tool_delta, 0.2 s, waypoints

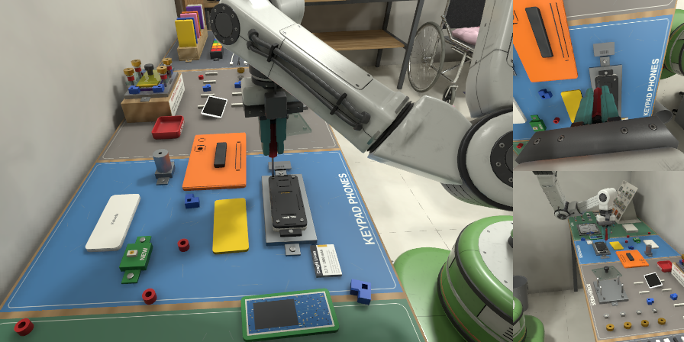R 16 307 477, 0 100 0, 99 0 12, 15. Base. Camera 1208, -3 61 79, 100 4 0

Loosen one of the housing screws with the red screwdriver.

R500500496500500507485 B500500500
